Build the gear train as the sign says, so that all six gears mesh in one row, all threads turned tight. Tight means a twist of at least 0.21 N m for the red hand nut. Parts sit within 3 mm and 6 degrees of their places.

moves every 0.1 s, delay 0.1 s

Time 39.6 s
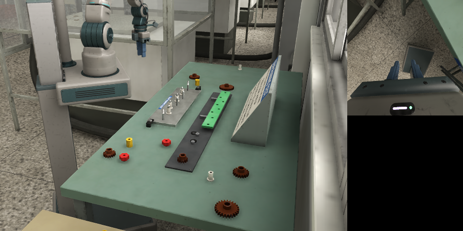C525 R449630713500600500561500421032e426499669

B500500574
B500500569
B500500563
B500500557
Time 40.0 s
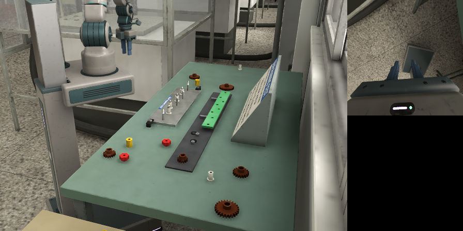C525 R429630722501600500576500435032e415499674

B500500550
B500500543
R501500499 B500500534
B500500526
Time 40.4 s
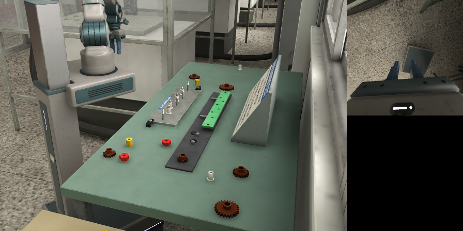C525 R415630725501600500584500446032e407499675

B500500518
B500500511
R501500500500501501500 B502500501
B509500485
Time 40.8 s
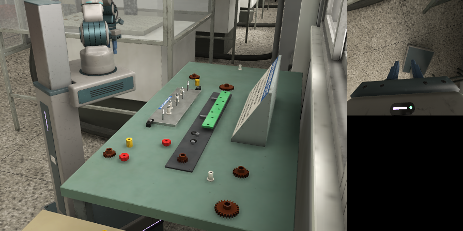C525 R410630725500600500587500450032e404499675

B519499465
B530499446
R503501501 B537498435
R502500500500500500500 B539498432
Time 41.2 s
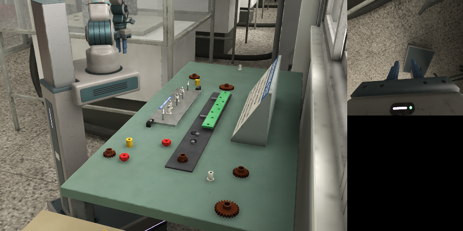C525 R428630729500600500581500441032e413499679

B537498433
B532498443
B524499458
B514499478
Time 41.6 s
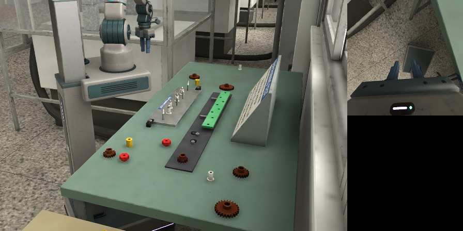C525 R459630731500600500569500428032e436499685

hold
R497499500
hold
R500500500
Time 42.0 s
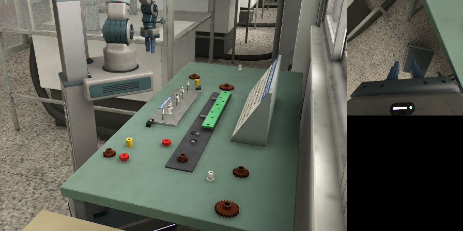C525 R462630731500600500568500426032e441499686

hold
hold
R501500500
R509500500500502500500
R519500500500504500500
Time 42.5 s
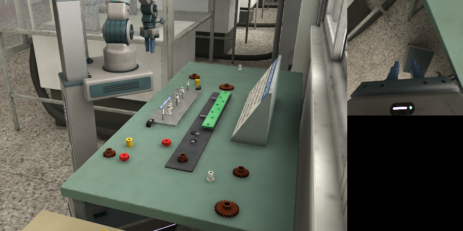C525 R462630731500600500568500426032e441499686

R532500499500507500500
R541500499500510500500
R549500499500512500500
R554500500500512500500
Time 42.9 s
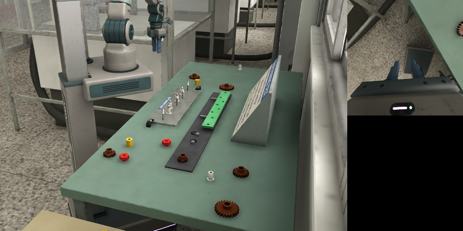C525 R474630731500600500561500420032e446500687

R557500500500513500500
R557500499500513500500
R557500499500513500500
R556500499500513499500
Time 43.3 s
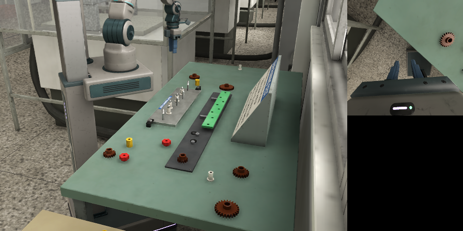C525 R496630731500600500545500411032e456504691

R556500499500513499500
R556500500500513500500
R556500500500513500500
R556501500500513500500
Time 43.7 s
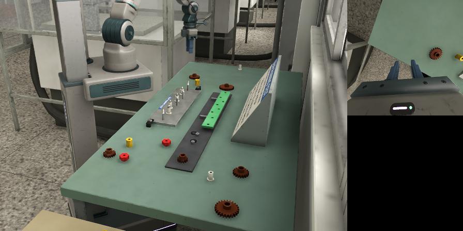C525 R519630731500600500528500404032e467510694

R556500499500513499500e527523509
R557500499500513499500e528525509
R557500499501513499500e529527507
R557501499501513500500
